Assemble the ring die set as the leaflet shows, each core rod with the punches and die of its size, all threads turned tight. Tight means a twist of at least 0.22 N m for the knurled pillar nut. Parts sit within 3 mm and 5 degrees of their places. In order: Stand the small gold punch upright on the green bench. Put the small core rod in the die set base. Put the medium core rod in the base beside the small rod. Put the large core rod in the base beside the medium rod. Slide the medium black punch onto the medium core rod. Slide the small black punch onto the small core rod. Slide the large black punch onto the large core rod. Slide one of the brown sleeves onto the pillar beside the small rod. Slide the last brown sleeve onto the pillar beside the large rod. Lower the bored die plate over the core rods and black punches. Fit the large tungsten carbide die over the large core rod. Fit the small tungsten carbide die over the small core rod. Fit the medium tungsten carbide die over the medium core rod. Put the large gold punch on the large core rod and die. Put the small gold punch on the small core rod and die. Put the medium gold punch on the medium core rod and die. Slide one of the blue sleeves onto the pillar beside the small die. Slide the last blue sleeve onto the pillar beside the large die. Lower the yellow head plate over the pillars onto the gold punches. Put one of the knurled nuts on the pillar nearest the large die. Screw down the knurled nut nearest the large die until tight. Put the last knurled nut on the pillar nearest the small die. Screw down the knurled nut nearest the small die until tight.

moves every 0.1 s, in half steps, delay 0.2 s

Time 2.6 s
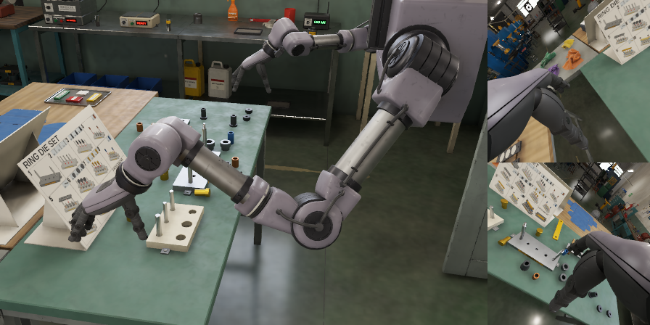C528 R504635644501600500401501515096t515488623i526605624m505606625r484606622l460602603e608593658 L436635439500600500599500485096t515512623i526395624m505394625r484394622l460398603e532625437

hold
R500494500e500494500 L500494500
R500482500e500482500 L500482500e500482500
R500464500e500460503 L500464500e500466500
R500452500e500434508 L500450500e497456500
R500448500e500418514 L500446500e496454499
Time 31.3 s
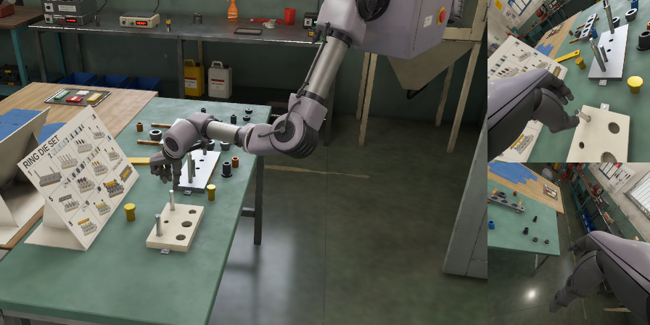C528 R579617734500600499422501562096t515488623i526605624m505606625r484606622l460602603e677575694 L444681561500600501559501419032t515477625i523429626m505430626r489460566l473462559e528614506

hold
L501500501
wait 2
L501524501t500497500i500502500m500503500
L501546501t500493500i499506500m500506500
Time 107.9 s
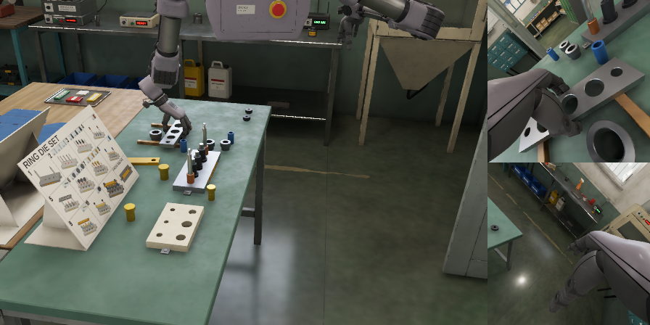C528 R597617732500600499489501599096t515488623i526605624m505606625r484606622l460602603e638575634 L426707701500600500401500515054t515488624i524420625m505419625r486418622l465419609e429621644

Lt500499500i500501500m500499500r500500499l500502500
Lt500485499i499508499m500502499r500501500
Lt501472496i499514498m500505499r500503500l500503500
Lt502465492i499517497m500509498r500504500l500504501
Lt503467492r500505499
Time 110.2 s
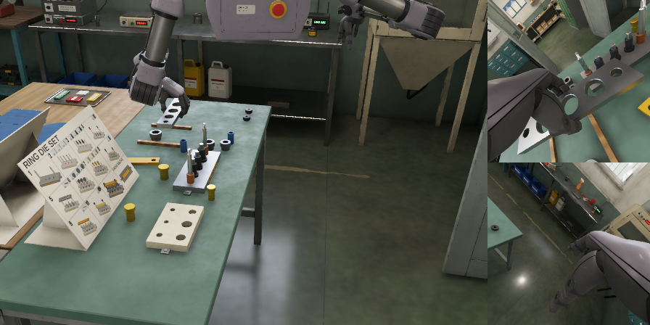C528 R597617732500600499489501599096t515488623i526605624m505606625r484606622l460602603e638575634 L429674677499600500401499515048t515486625i523422626m505423625r486420621l465421609e418624606

L513462407
L513468407
L511482422
L507492438
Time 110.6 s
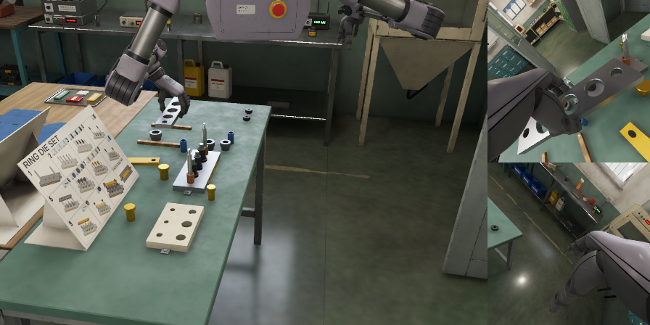C528 R597617732500600499489501599096t515488623i526605624m505606625r484606622l460602603e638575634 L432666658499600500401499515048t515486625i523422626m505423625r486420621l465421609e407614585

L505498468
L502496490
hold
hold
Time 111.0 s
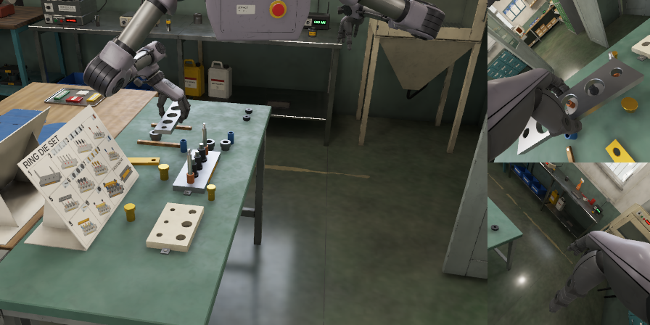C528 R597617732500600499489501599096t515488623i526605624m505606625r484606622l460602603e638575634 L434665644500600500401500515048t515486625i523422626m505423625r486420621l465421609e399603573

hold
hold
hold
L499494501
hold
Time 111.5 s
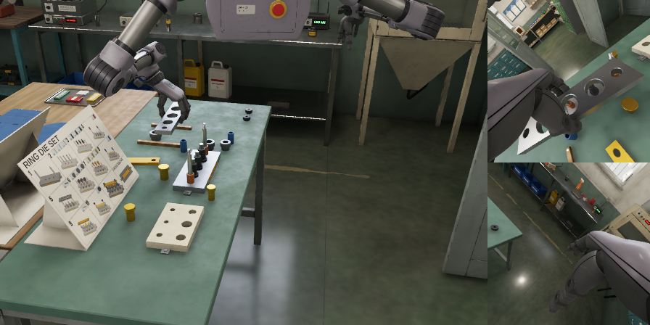C528 R597617732500600499489501599096t515488623i526605624m505606625r484606622l460602603e638575634 L434665644500600500401500515048t515486625i523422626m505423625r486420621l465421609e399603573

hold
L500492500
hold
B497496500
B489488500
Lt502466491i499518496r500504500l499503500 B478476500
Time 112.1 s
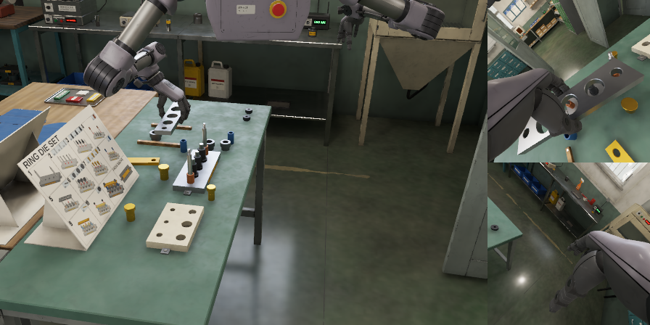C528 R597617732500600499489501599096t515488623i526605624m505606625r484606622l460602603e638575634 L434665644500600500401500515048t515486625i523422626m505423625r486420621l465421609e400603573

B469466500
B465461500
Ll499503500 B466462501
Ll499504500 B473470501
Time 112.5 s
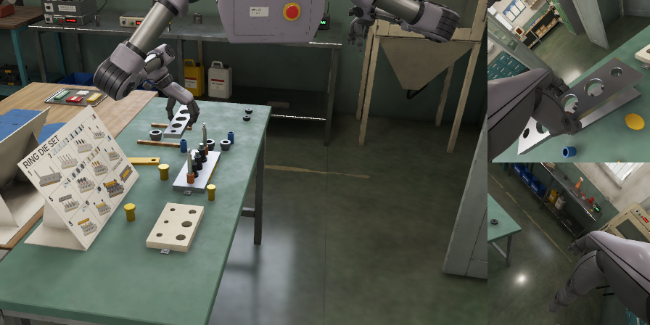C528 R609617724500600499489501599096t515488623i526605624m505606625r484606622l460602603e647575628 L445665636500600500401500515048t515486625i523422625m505424625r486421622l465421609e408603567

Ll499504500 B485483500
L494492506l499504500
Li499519496l499504500
Lr500504500l499504501
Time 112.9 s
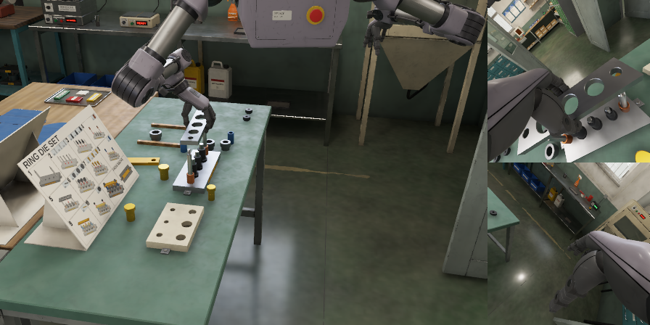C528 R621617715500600499489501599096t515488623i526605624m505606625r484606622l460602603e661575618 L458666627500600500401500515048t516486625i523422625m505424625r486421622l465422609e423603556

Ll499504501
Lr500504500l499504500
Ll499502500
Lr500505499l499502500
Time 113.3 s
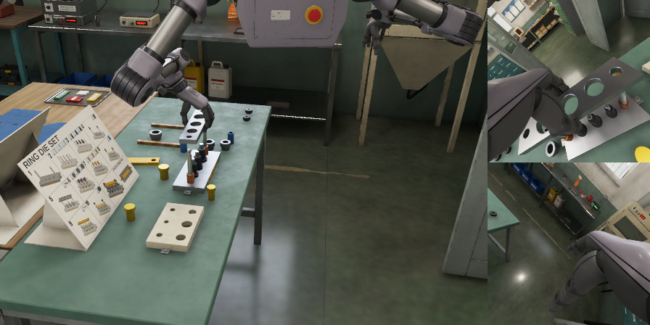C528 R620617716500600499489501599096t515488623i526605624m505606625r484606622l460602603e661575618 L457665628500600500401500515048t516486625i523422625m505424625r486421622l465422609e422603557

Ll499504500
Ll499504500
Ll499504500
L499494501t501466491m500507498l499504500
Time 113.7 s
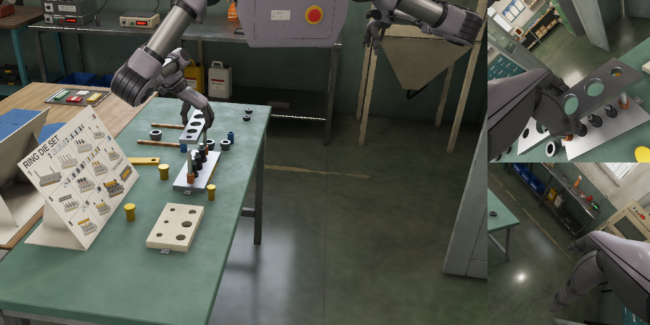C528 R620617716500600499489501599096t515488623i526605624m505606625r484606622l460602603e661575618 L457665628500600500401500515048t516486625i523422625m505424625r486421622l465422609e423603557

L499510501l499504500
L500524503l499504500
L501520501l499504501
Ll499504501
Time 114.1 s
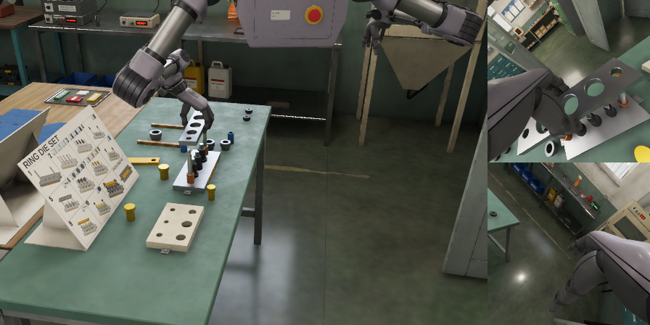C528 R620617716500600499489501599096t515488623i526605624m505606625r484606622l460602603e661575618 L456668628500600500401500515048t516486625i523422625m505424625r486422622l465422609e424604557

Ll499504500
L500492500l499502500
Ll499503500
Ll499504500
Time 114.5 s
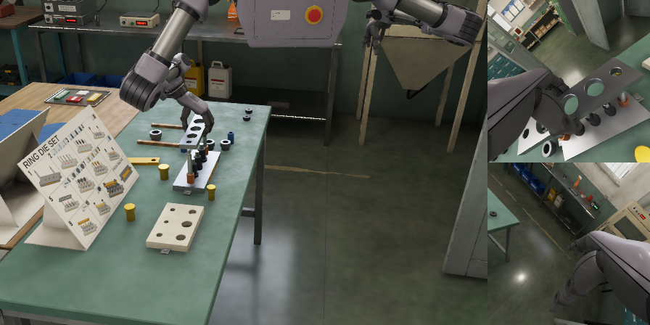C528 R620617716500600499489501599096t515488623i526605624m505606625r484606622l460602603e661575618 L456670628500600500401500515048t516486625i523423625m505424625r486421622l465422609e428607557

Ll499504500
Ll499504500
Ll499504500
Ll499504501
Ll499504501
L499490501i499518497l499504500
Li499518497l499502500
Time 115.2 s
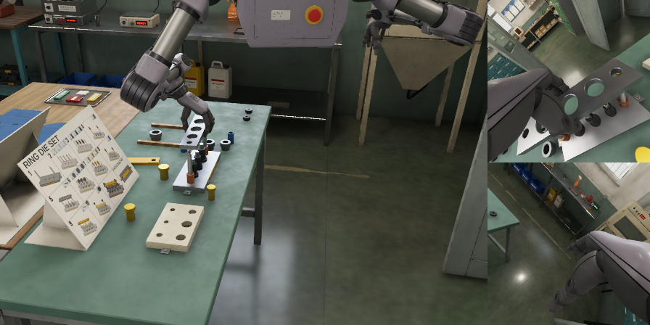C528 R620617716500600499489501599096t515488623i526605624m505606625r484606622l460602603e661575618 L457670628500600500401500515048t515486625i523422625m505424625r486421622l465422609e428607557

Ll499502500
Ll499504500
Ll499504500
L499498501500502503500l499504500
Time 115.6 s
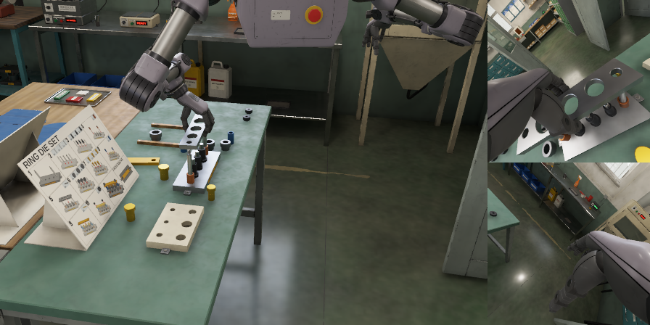C528 R620617716500600499489501599096t515488623i526605624m505606625r484606622l460602603e661575618 L457670628500600500401500515048t515486625i523422625m505424625r486421622l465421609e428607557

L500506503496504507500l499504500
L503516503494504508500l499504500
L503526503496504504500r500504500l499504501
L500526500t501466491l499504501
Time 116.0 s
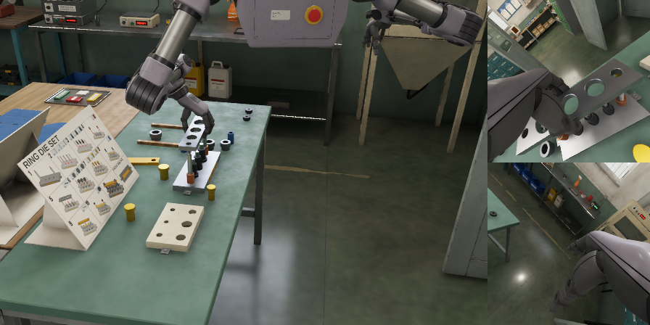C528 R620617716500600499489501599096t515488623i526605624m505606625r484606622l460602603e661575618 L456672628497600498401498517048t515486625i523422626m505424625r486422622l465422609e431609557

L497518500i499518496l499504500
L499514501i499518496l498503500
L499518501r500505499l498503500
L499528501i499518497m500506499l499504500
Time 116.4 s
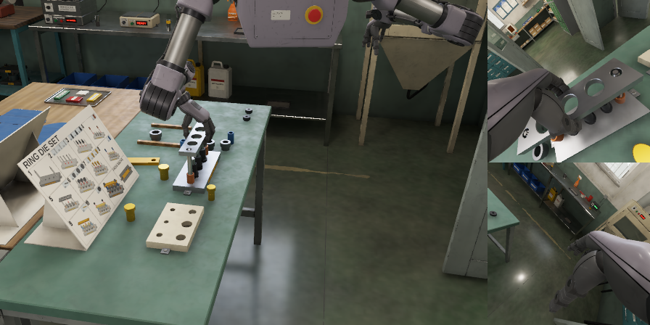C528 R620617716500600499489501599096t515488623i526605624m505606625r484606622l460602603e661575618 L457678628496600497402497518048t515486625i523422625m505424625r486421622l465422609e440615559

L499542501i499518497l499504500
L500548503i499518497l499504500
L501542501i499518496l499504500
L499528501i499518496l499504501
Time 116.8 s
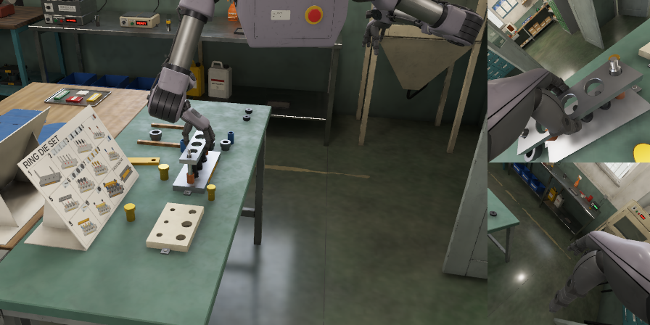C528 R620617716500600499489501599096t515488623i526605624m505606625r484606622l460602603e661575618 L457687628496600497402497518047t515486624i523422625m505424625r486422622l465421609e444617561

L499516501i499518496l499505501
L499512501i499518497l498504500
L500514500i499518497l498503500
L500512500i499518497l498503500
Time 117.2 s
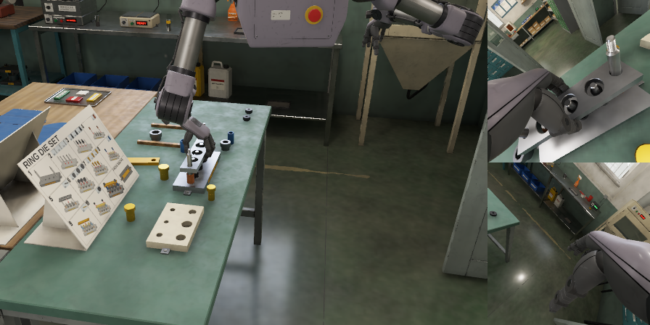C528 R620617716500600499489501599096t515488623i526605624m505606625r484606622l460602603e661575618 L457694628496600497402497518047t515486624i523422625m505425625r486422622l465422609e449620563

L500504500i499518497l498504500
Li499518497l498504500
Li499518496l498504500
Ll498505501
L499502501t500483497i500509499m500503499r500502500l499502500
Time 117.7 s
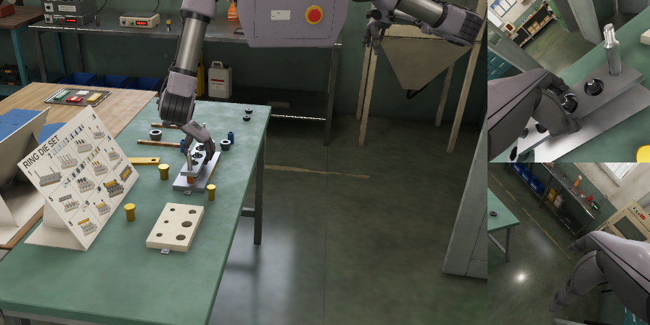C528 R620617716500600499489501599096t515488623i526605624m505606625r484606622l460602603e661575618 L457697628496600497402497518047t515485624i523422625m505425625r486422622l465421609e450621565

L499504501t500499500i500500501m500499500r500499500l500500499
L499504501t500501500i500499500l500499500
Lm500498500r500499500
Lt500501500i500499500r500499500l500499500
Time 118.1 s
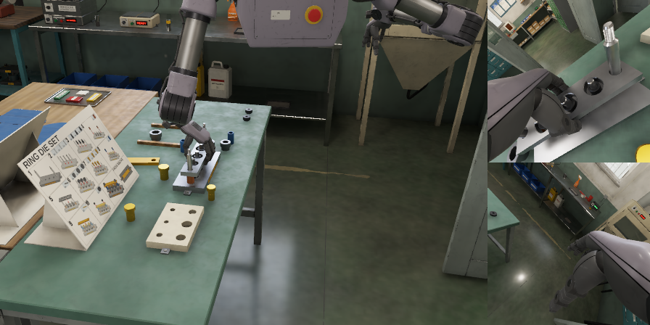C528 R620617716500600499489501599096t515488623i526605624m505606625r484606622l460602603e661575618 L457698628496600497402497518048t515486624i523421626m505424625r486421622l465420608e451621565

Lt500501500i500499500m500498500r500498500l500499500
L500494500t500505500i500495500m500495500r500495500l499497500
L500484500t500507500i501492500m500492500r499492500l499496501
L500470500t500508500i501490500m500490500r499490500l499495501
L500454500t500506500i501492500m500491500r499492500l499493500
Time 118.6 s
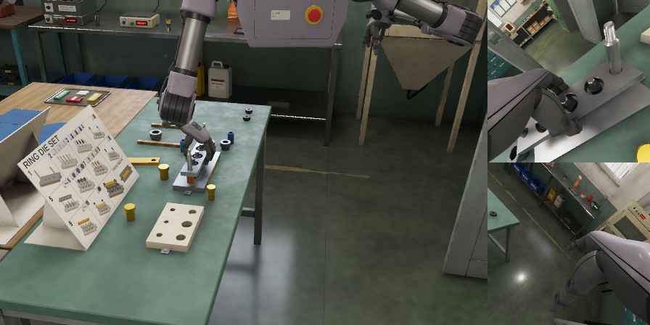C528 R620617716500600499489501599096t515488623i526605624m505606625r484606622l460602603e661575618 L457697629496600497402497518056t515490624i524417625m505420625r486418622l464417609e451621565

L497440500500494500500i500497500m500494500r500496500
L494424503500484500500r500500499
L494434506501482499500i500501500r500501500
L499464504i500501500
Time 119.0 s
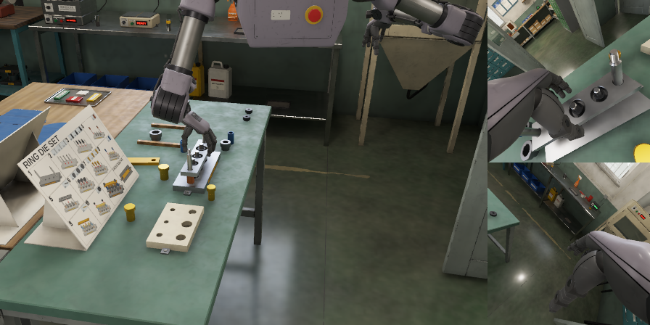C528 R620617716500600499489501599096t515488623i526605624m505606625r484606622l460602603e661575618 L456687629496600497401496515072t515497624i525409626m505410625r485409622l463411609e446618562

L501492501499496499500
hold
hold
hold
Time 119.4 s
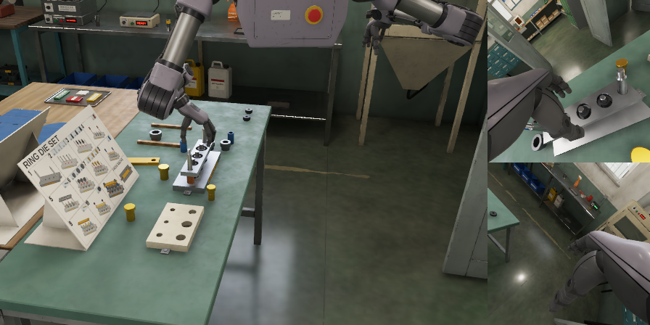C528 R620617716500600499489501599096t515488623i526605624m505606625r484606622l460602603e661575618 L456680629496600497400497509072t515497624i524410626m505409625r485410622l463411609e438614558

Li500499500
Lt500503500i500496500m500498500r501507499l500501500
Lt500509500i501491500m500493500r502529490l504518502
Lt500513499i501487499m500488500r504547467l509544489
Lt500512499i501492500m500487500r503540452l509548463
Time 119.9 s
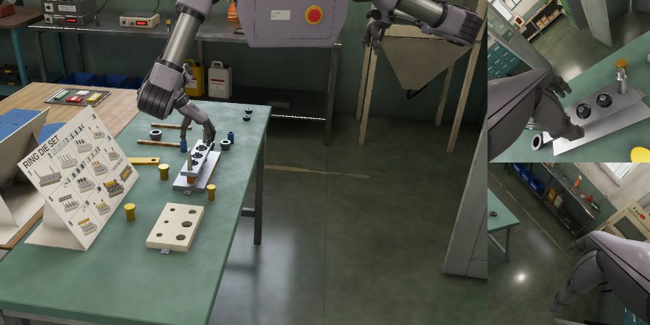C528 R620617716500600499489501599096t515488623i526605624m505606625r484606622l460602603e661575618 L456680629496600497400497508074t515498624i525408626m505409625r485411622l463412609e438614559

Li501495499r501519458l505530450
Ll500505463
Lr500500492l499497484
Lr500500497
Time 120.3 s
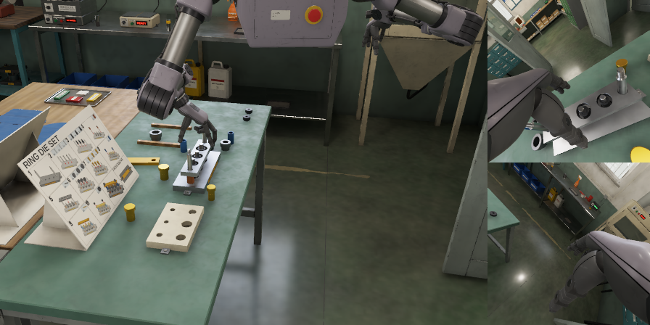C528 R620617716500600499489501599096t515488623i526605624m505606625r484606622l460602603e661575618 L456680629496600497400497508096t515511623i526396625m505395625r489460575l474466576e438614559

hold
hold
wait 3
L497476506500492500500t500495502i500499500
L491452511500484500500t500491501i500503500m500504500
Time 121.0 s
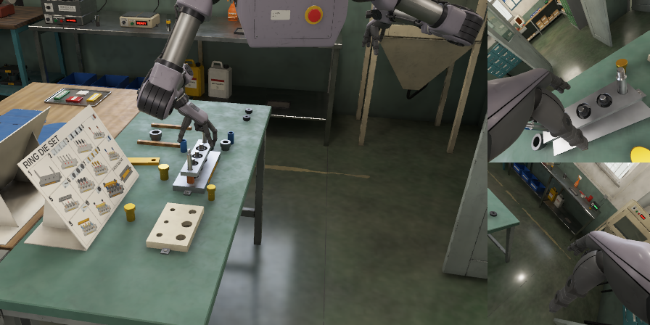C528 R620617716500600499489501599096t515488623i526605624m505606625r484606622l460602603e661575618 L456680629496600497400497508096t515512623i526397625m505394625r489460566l473463560e438614559

L483448517500474500500t500488501i499507500m500507500
L480460522501468499500t500489500i499509500m500510500
L478470529501464499500t500491501i499510500m500511500
L474478536501462499500t500496499i500505500m500511500
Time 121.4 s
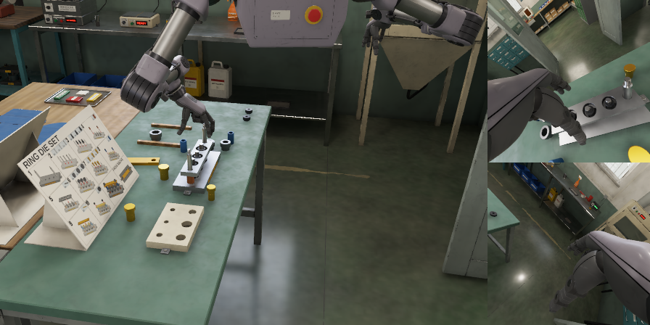C528 R620617716500600499489501599096t515488623i526605624m505606625r484606622l460602603e661575618 L454671632497600496400496495087t515503624i525403625m505399625r489460566l473463560e428608557

L471486539501462499500t500498498i500505500m500505500
L470494540501462499500t500500499m500503500
L470498540503462500500i500501500m500502500
L470500540503462500500t500493500i500504500m500505499r500500498l500500498
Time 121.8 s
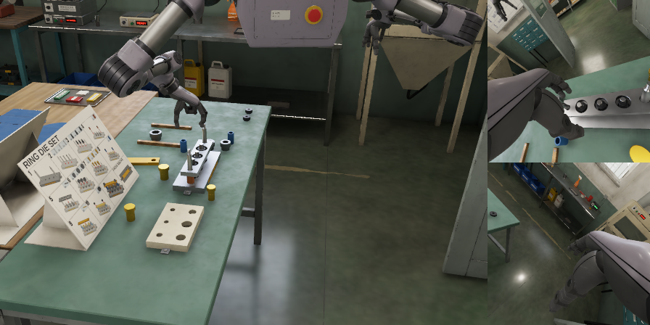C528 R620617716500600499489501599096t515488623i526605624m505606625r484606622l460602603e661575618 L449667638498600496404497472071t515496625i524410625m505410625r489460566l473463560e415598559

L470504540501462501500t500499500i500501500m500501500r500499500l500500499
L470506540501462501500r500500501
L471510539501462501500i500498500r500500501l500500501
L470510538503464500500m500499500
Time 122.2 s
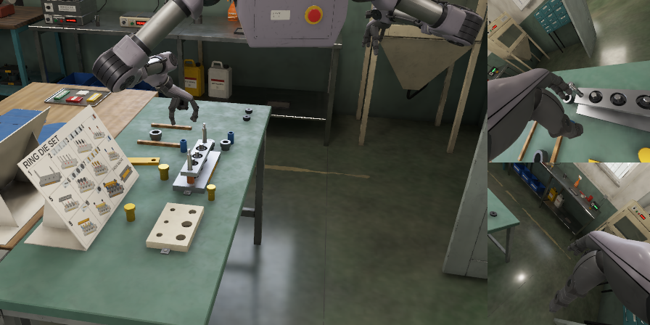C528 R620617716500600499489501599096t515488623i526605624m505606625r484606622l460602603e661575618 L443667647499600496415498447063t515492624i524413625m505414625r489460565l473463559e411595561

L470512540503462500500
L471512539501462501500
L471514539501462501500
L471514539501462501500
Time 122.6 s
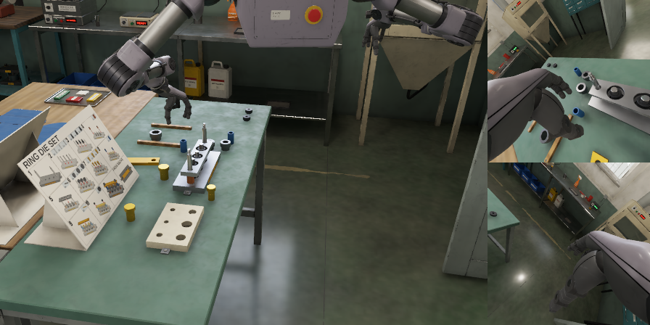C528 R620617716500600499489501599096t515488623i526605624m505606625r484606622l460602603e661575618 L436669655501600497433498426068t515495624i524412625m505412625r489460566l473463560e413598562

L471516539501462501500
L471516539501462501500
L472518538501462501500
L471518539501462501500
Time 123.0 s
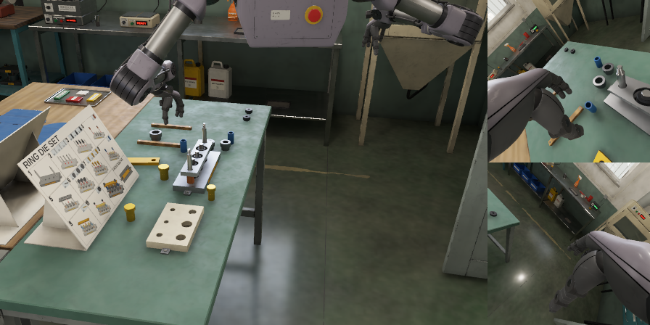C528 R620617716500600499489501599096t515488623i526605624m505606625r484606622l460602603e661575618 L430673664501600498459498409068t515495624i524412625m505412625r489460566l473463560e420606565

L472520538501462501500
L472520538500462503500
L471520536500462503500
L474520536501464501500
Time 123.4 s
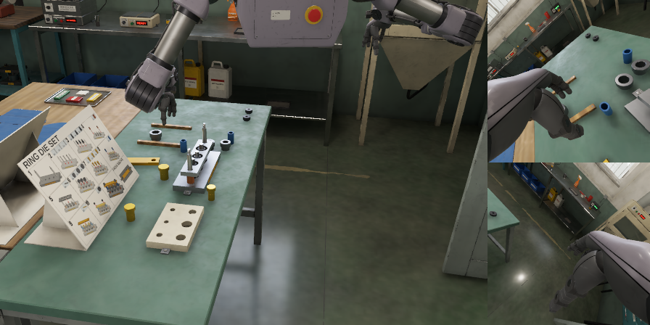C528 R620617716500600499489501599096t515488623i526605624m505606625r484606622l460602603e661575618 L423677672502600499485499401068t515495624i524412625m505412625r489460566l473463560e428613569

L472522535501462501500
L474524536500462503500
L474524536500462503500
L474524536500464503500
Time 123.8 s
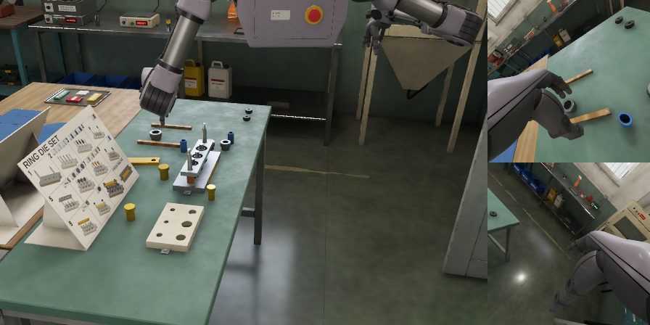C528 R620617716500600499489501599096t515488623i526605624m505606625r484606622l460602603e661575618 L418681680502600499512499401068t515495624i524412625m505412625r489460566l473463560e435619577

L474524533500462503500
L474526536500462503500
L474530536500462503500
L472532535500464503500
